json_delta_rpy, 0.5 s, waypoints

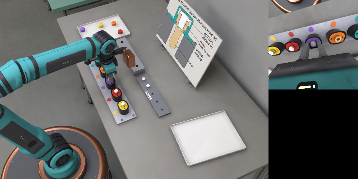R 378 194 914, 1 0 -100, -28 96 0, 28. Camera 407 -778 2003, 6 63 -78, 99 -13 -4

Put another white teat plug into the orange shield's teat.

{"arm": {"position": {"x": 8.8, "y": -2.2, "z": 15.2}, "grip": 0.27}}
